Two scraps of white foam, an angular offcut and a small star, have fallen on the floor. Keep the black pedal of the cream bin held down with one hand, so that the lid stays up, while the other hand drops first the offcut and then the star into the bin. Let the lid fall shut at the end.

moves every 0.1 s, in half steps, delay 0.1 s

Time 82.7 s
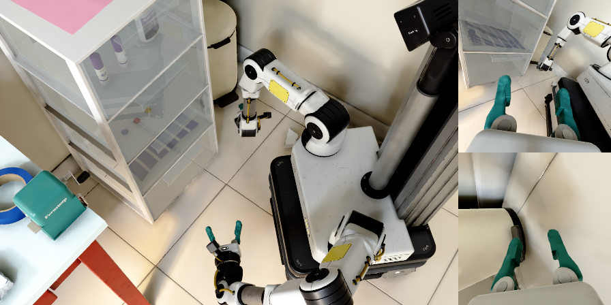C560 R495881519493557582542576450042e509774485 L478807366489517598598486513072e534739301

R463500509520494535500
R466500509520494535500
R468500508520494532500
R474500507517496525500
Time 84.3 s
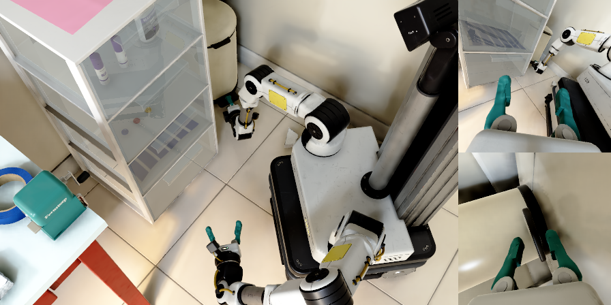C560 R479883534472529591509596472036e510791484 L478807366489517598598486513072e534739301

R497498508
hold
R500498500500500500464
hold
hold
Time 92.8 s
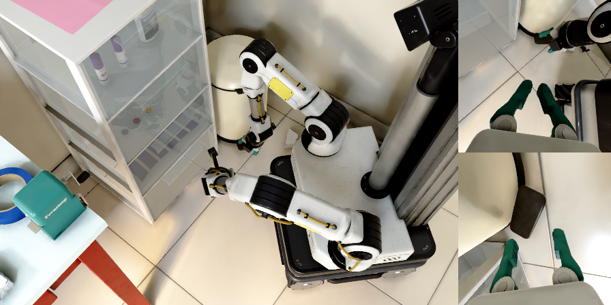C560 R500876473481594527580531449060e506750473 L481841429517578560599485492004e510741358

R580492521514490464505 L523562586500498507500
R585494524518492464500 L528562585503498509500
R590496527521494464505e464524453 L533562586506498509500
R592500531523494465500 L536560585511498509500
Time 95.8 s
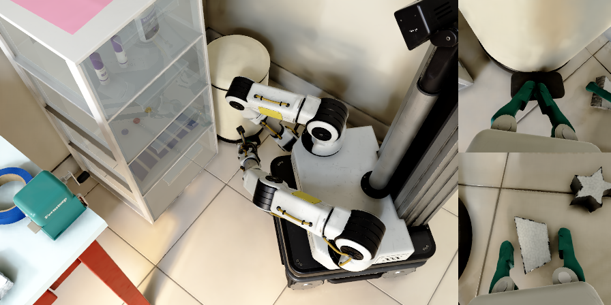C560 R543891490516582556596500473072e494781464 L497881481496567575600500505000e513795384

L501528498
L501534498
L501534498
L501534498
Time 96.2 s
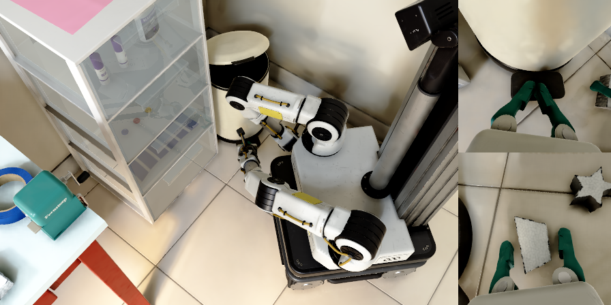C560 R543891490516582555596500473072e494781464 L497884481496566575600500505000e514798385

L501532498
L501524498
hold
hold
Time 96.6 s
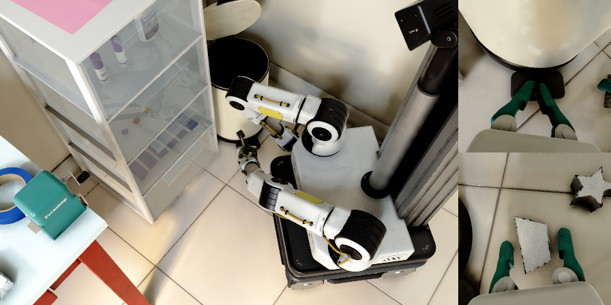C560 R543891490516582555596500473072e494781464 L497888481496566575600500505000e517802387

hold
R500498500500500500469
hold
hold
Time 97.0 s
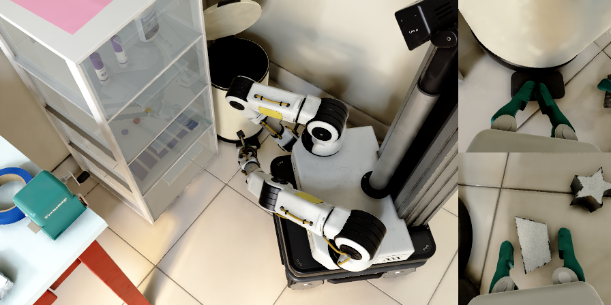C560 R543891490516582555596500473066e494781464 L497888481496566575600500505000e517802387

hold
hold
R500498500500500500497
hold
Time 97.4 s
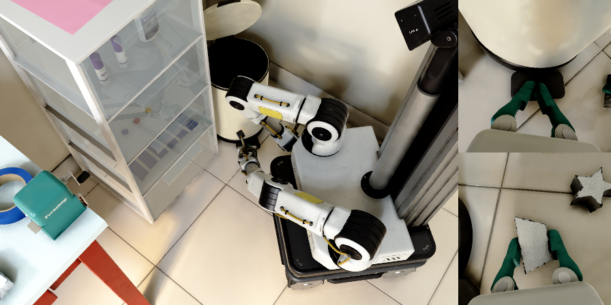C560 R543891490516582555596500473042e494781464 L497888481496566575600500505000e517802387

hold
R501500498
hold
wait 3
R504484519502492504500
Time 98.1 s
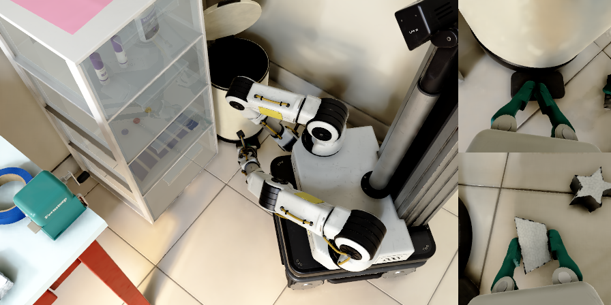C560 R543891490516582555596500473041e494781464 L497888481496566575600500505000e517802387

R509466537504482505500
R513448554505472508500
R514434564505466508500e521466537
R514422566505464508500
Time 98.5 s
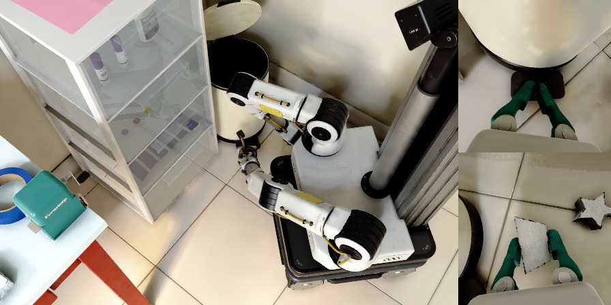C560 R544885497507581558599503484041e496779467 L497888481496566575600500505000e517802387

R514414564505462508500
R511408560504460505500
R511404557502462504500e524448518
R508400553503464502500e525438514
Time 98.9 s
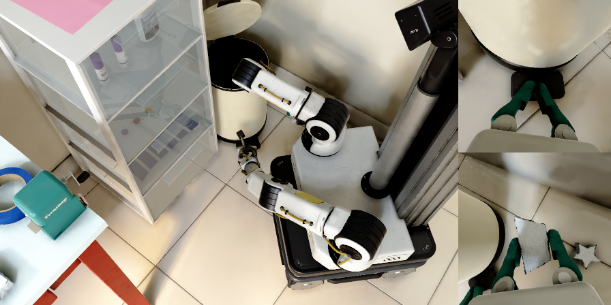C560 R547868510487580559599508511041e500769473 L497888481496566575600500505000e517802387

R506396549503464502500
R502394544503464499500
R497392541503466499500
R492392538503470499500
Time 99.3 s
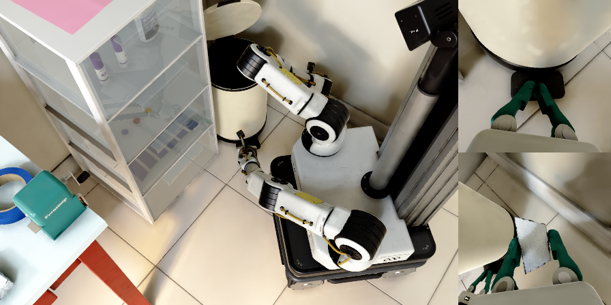C560 R548847520472579555593508536041e504756474 L497888481496566575600500505000e517802387

R488390533504472498500
R483388527504472498500
R476390523504474498500
R467390517505476496500
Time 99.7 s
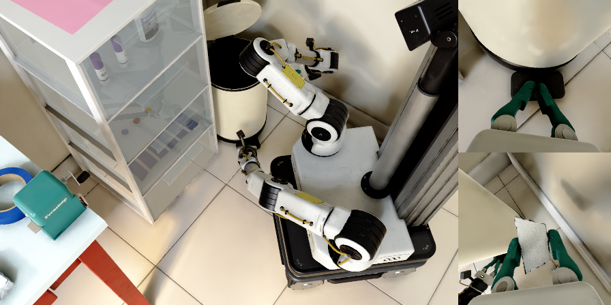C560 R546825526463578550584506554041e506745468 L497888481496566575600500505000e517802387

R457392511505478496500
R443398504507480497500
R431410496507482497500
R416426486507486497500
